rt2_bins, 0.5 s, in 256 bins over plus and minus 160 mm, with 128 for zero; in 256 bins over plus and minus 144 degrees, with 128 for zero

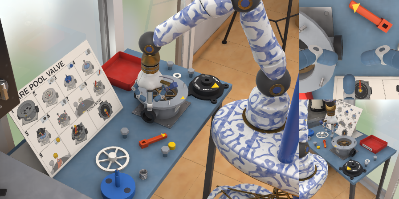R 426 179 128, 0 0 -100, 52 86 0, 35, tips 0 -25 132, 22 13 133, -22 13 133. Base. Camera -188 1262 1195, 38 -66 -64, -87 -49 0

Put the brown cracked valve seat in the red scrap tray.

0 142 45 114 128 128 128 193 128 128 128 128 128 128 128 128 128 128 128 128
